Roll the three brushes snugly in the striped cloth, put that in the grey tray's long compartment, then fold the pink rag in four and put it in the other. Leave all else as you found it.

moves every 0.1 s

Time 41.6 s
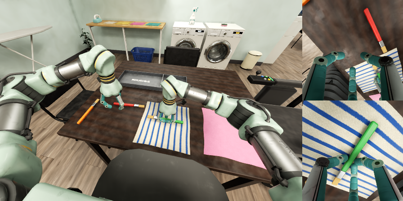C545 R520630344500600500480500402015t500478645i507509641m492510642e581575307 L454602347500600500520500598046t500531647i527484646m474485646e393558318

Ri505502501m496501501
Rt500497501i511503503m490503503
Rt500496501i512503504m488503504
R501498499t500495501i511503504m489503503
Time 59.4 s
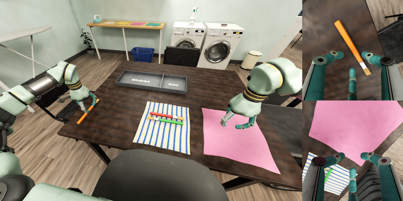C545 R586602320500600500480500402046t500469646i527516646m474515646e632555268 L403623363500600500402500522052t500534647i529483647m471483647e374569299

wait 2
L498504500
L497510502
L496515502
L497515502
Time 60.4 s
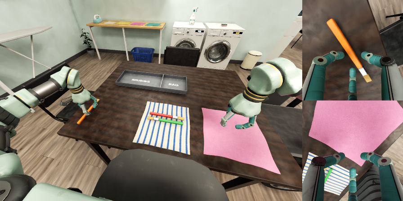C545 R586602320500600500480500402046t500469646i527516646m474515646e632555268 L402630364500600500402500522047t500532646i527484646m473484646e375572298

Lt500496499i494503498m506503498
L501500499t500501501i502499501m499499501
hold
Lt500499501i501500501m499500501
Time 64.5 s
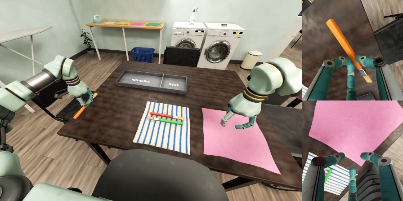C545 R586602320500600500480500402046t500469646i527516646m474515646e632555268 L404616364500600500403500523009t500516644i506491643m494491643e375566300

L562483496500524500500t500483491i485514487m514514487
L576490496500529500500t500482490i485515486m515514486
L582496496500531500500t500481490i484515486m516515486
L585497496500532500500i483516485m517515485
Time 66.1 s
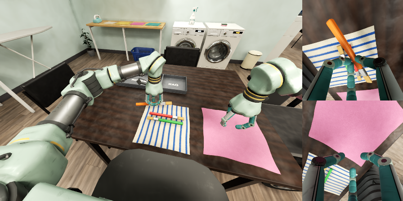C545 R586602320500600500480500402046t500469646i527516646m474515646e632555268 L506612360499600499501501600008t500515644i506491643m494491643e440563336

L557509496501522500500
L541516498500516499500
L523526498e525520496
L510531499500504499500e514525496
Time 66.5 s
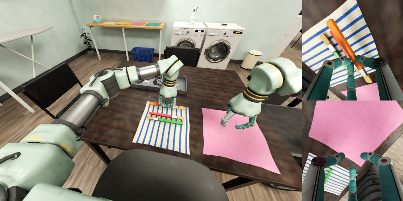C545 R586602320500600500480500402046t500469646i527516646m474515646e631555268 L521617359499600499522501598008t500515644i506491643m494491643e455563335

L503532499
L500530499
L500525499
L499519499
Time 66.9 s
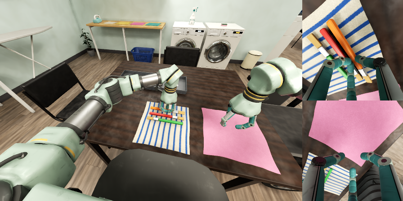C545 R586602320500600500480500402046t500469646i527516646m474515646e632555268 L523627359500600500523501597008t500515644i506491643m494491643e457571334

L499511499
Li480516482m520515482
Lt500486493i487511489m513511489
Lt500500499i502502499m498502499
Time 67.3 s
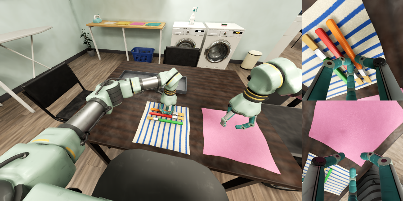C545 R586602320500600500480500402046t500469646i527516646m474515646e632555268 L523630359500600500523500597008t500514644i505490643m495490643e457572334

Lt500510503i514496504m486496504
Lt500511503i514495504m486495504
Lt500510503i514496504m486496504
Lt500503501i507499502m492500502
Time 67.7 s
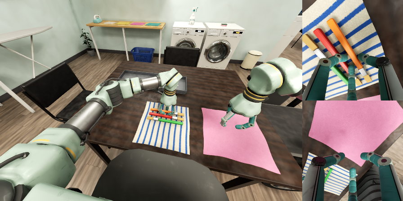C545 R586602320500600500480500402046t500469646i527516646m474515646e632555268 L523630359500600500523500597031t500525647i518487646m481486646e457573334

L499499499i503501500m497501500
Lt500501500i503500500m498500500
hold
L499498499t500502500m498499500
L499497499
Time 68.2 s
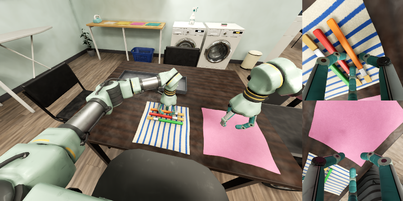C545 R586602320500600500480500402046t500469646i527516646m474515646e632555268 L523630359500600500523500597038t500527647i523487647m477487647e457573334

L499495499t500503500i503498500m497498500
L499493499
L499491499t500503500i503498500m497498500
L499488499m498499500
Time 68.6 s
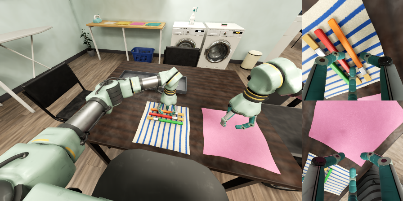C545 R586602320500600500480500402046t500469646i527516646m474515646e632555268 L523629359500600500523500597044t500530647i526485647m474485647e457572334

L499484499
L499482500
L499481500
L498483499
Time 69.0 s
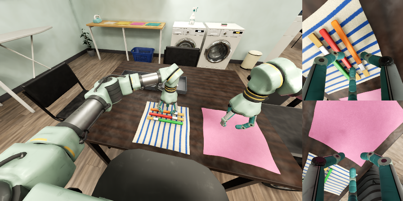C545 R586602320500600500480500402046t500469646i527516646m474515646e632555268 L523624359500600500523500597046t500531647i527484647m473484647e457569334

L498486499
L499490499
L499495499
hold
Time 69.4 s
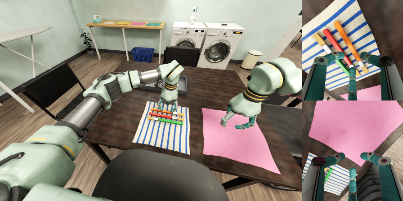C545 R586602320500600500480500402046t500469646i527516646m474515646e632555268 L523621359500600500523500597046t500531647i527484647m473484647e457566335

hold
hold
hold
L498499499
L497499499
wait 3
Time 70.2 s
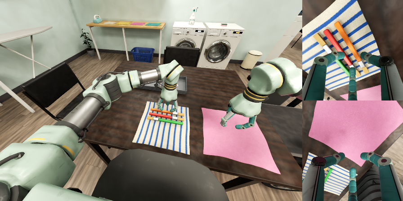C545 R586602320500600500480500402046t500469646i527516646m474515646e632555268 L522621359500600500523500597046t500531647i527484647m473484647e456566335

hold
R494501506500495500500 L496492502500504500500
R488503515500490500500 L492486506500509500500
R478507527500483500500 L484486514500520500500
R471510538500477500500 L476491521500530500500
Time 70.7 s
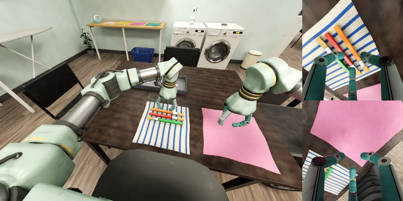C545 R583603324500600500488500401046t500469646i527516646m474515646e629555272 L520618361500600500531500595046t500531647i527484647m473484647e455564335

R464513547500471500500 L470496526500538500500
R459516554500467500500 L468497529500541499500
R456517558501465500500 L467498529500542499500e484493501
R455517559501464500500 L467498529500543499500
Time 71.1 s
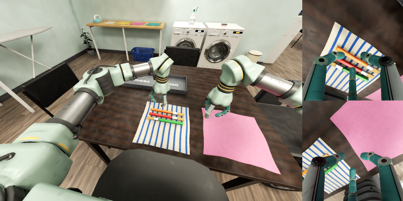C545 R572608340500600499522499402046t500469646i527516646m474515646e617555287 L511617369500600500567500574046t500531647i527484647m473484647e449559336

R455517559501463500500 L468500528500543500500
R456517558501463500500 L470503526501541500500
R461518552501466499500 L476511520501531500500
R467519544501470500500 L484517513501520500500
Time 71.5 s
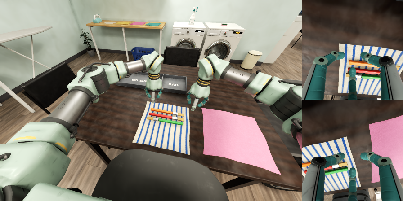C545 R558615359500600499558499419046t500469646i527516646m474515646e599556301 L502619378500600500593500538046t500531647i527484647m473484647e445558336

R476522532501478500500 L491522507500510500500
R484524522501486500500 L496520502
R491524512 L499514500
R496521505
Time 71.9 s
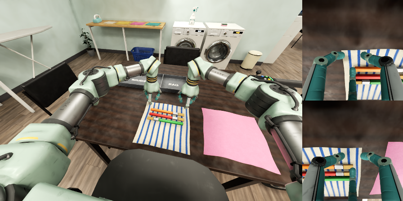C545 R552622368500600499573499432046t500469646i527516646m474515646e587559307 L500625380500600500596500529046t500531647i527484647m473484647e445561335

R498513501
R499507499
hold
hold
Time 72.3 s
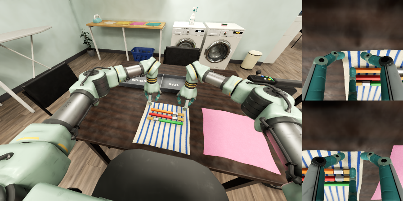C545 R551626368500600500574499432046t500469646i527516646m474515646e586561307 L500626380500600500596500530046t500531647i527484647m473484647e445562335

hold
hold
hold
R501498498 L500499498
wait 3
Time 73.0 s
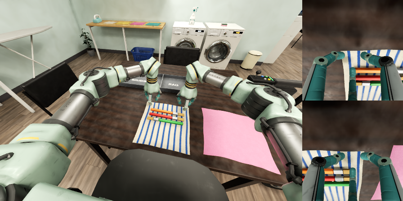C545 R551626368500600500573500432046t500469646i527516646m474515646e586561307 L500626380500600500596500530046t500531647i527484647m473484647e445562335

hold
R500504495 L500503496
R500508493 L499508494
R500512492 L499512493
R500512494 L499512495
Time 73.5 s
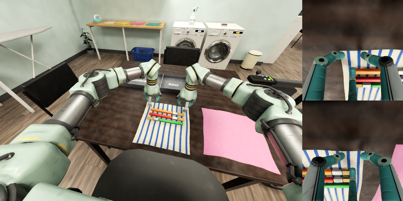C545 R551629367500600500573500432046t500469646i527516646m474515646e587563306 L500629379500600500596500530046t500531647i527484647m473484647e444563335

hold
R500504498 L500503498
hold
hold
hold
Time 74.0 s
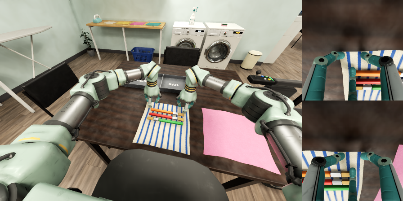C545 R552631367500600500573500432046t500469646i527516646m474515646e588564306 L500631378500600500596500530046t500531647i527484647m473484647e444565335

R500499498
R500501498 L500501499
R500502498 L500502499
R500502499 L500503498
R500502499t500504500i496498500m503498500 L499502498t500494500i495503500m505503500
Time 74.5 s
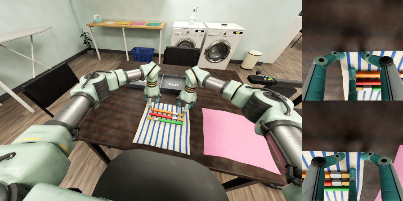C545 R552631367500600500573500432045t500469646i526516646m474515646e588565306 L500631379500600500596500530046t500531647i527484647m473484647e444565335

L499502498
Rt500504500i497498500m504498500 Lt500494500
R500502499t500505500i497497500m504498500 L499502499t500493500i495503500m505503500
Ri497497500m504498500 Lt500498499i495503500m505503500
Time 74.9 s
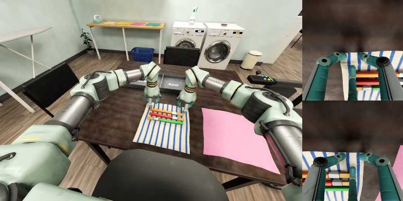C545 R551631367500600500574500432037t500472647i522513646m478513646e588565307 L500631379501600500596499529034t500526648i521488647m479488647e444565335

Rt500500499i497498500m504498500 Li495503500m505503500
R501503498i496498500m504498500 L498503499i495503500m505503500
Rm504497500 Li496503500m505503500
Rt500499500i497498500 L499502499i496502500m505502500
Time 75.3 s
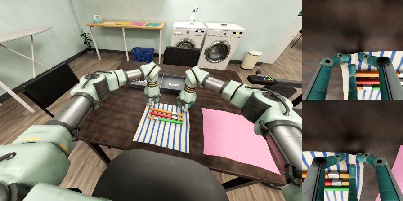C545 R551631367500600500574500432031t500471646i518510646m482510646e588565307 L500631379500600500596500529025t500526647i515492646m484491647e444565336

Ri497498501m503498501 Li496502500m505502500
Rt500499501i497499501m503498501 Li496502500m505502500
Ri497498500m504498500 L499502499i496502500m504503500
Ri496498500m504498500 Li496502500m504503500
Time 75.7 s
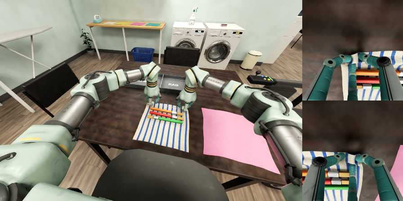C545 R551631367500600500574500432026t500470647i515508646m486508646e587565307 L500631379500600500596500529017t500526646i510494646m490494647e444565336

R500502499i496498500m504498500 Li496502500m504502500
Rt500499500i496498500m504498500 L499503499i496502500m504502500
Ri496498500m504498500 Li496502500m504502500
Ri496498500m504498500 L499502499i496502500m501500500
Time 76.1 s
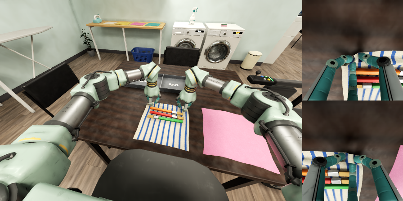C545 R551631367500600500574500432019t500470646i510506646m490505646e587565307 L500631379500600500596500530013t500526646i508496647m492496647e445565336

Ri496498500m504498500 Lt500497499i496502497m505502497
Ri496498500m504498500 Lt500492497i490505493m512506493
Ri496498500m504498500 Lt500487495i484508489m518509489
R501502498i496498500m501500500 Lt500489496i483508490m518508489
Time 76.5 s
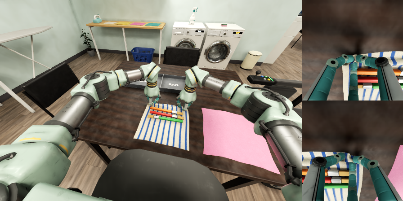C545 R551631367500600500573500432016t500470647i508504647m492504647e587565307 L500632379500600500596500530005t500516643i508500645m493501645e445565336

Rt500501500i498500499m502499499
R500502498t500506498i492496495m509496495 L500501499
Rt500511496i487493491m515493491 L499502499i482505490m518505490
Rt500513496i483491489m518491489
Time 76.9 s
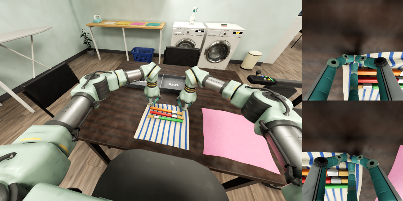C545 R551632367500600500573500432009t500478644i508500645m493500646e587565307 L500632379500600500596500530005t500516643i508501645m492501645e445565335

Rm518493489
R500501499i482495490
Rt500504499m519495490 Lt500495498
hold
Ri481495490
Rt500505498m520495489
hold
Ri480495489
hold
R500501499 L500500498
R499493497t500505498m521495488 L500493497
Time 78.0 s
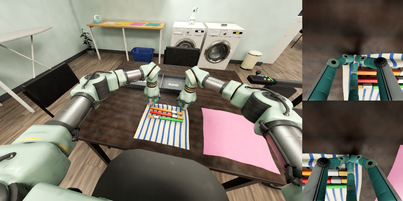C545 R551631367500600500574500432006t500482644i507498646m493498646e587565307 L500632379500600500596500529005t500516643i508501645m492501645e444566336

R497484494 L500483493
R495474488 L499474487
R493468480t500505498 L497468478
R491471471m521494488 L495470470
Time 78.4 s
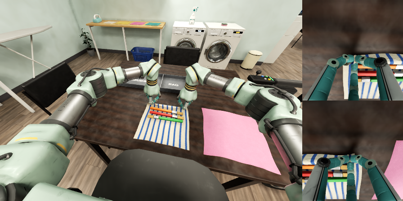C545 R550626364500600500574500432006t500482644i507498646m493498647e590561305 L500626375500600500596500529005t500515643i508501645m492501646e441562335

R491477465 L492476465
R490486461t500506498i479494488 L492485461
R491492459 L491492459
R491499458 L491499458
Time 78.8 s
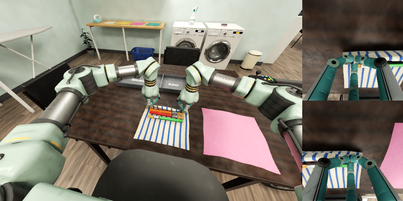C545 R547620353500600500573500432006t500482644i507498647m493498647e597558302 L498620364500600500596500530005t500515643i508501645m492501646e433559335

R491505458m522494487 L490505458
R491512460t500506497 L491511460
R491516463 L491516463
R493517470i478494487e507520493 L493517469e488520496
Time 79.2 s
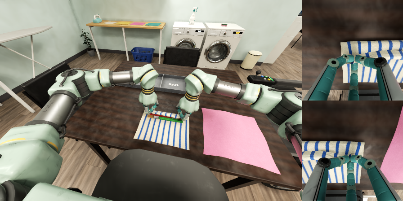C545 R544623340500600500573500432006t500483644i507498647m493498647e601561300 L495623352500600500596500530005t500515643i508501645m492501646e427562334

R495515477i479494487 L494515476i482505490
R497510485t500504499i486499492m514498492 L497509485t500498500i489501494m511501494
Rt500499501i501507497m500507497 Lt500503502i501494499m499494499
Rt500496502i511512499m490513499 Lt500506503i510489501m490489501
